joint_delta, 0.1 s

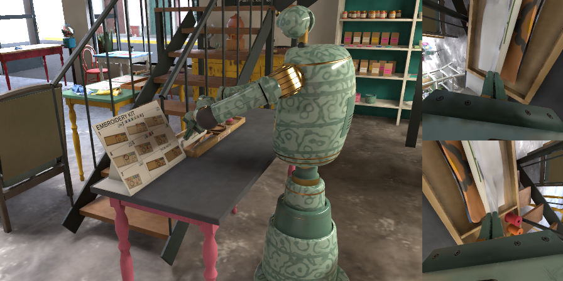R joints 65 27 -78 94 60 -91 5, 568 -115 916, 53 -1 -85, 85 0 53, 2. L joints 67 25 -80 93 61 -91 7, 567 96 916, 53 0 -85, -85 0 -53, 2. Torso joints 370. Base. Camera -314 1550 1520, 43 -83 -35, -89 -45 -2

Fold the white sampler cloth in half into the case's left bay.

R476514488541457496536501 L476514489541457495537498 B500500500
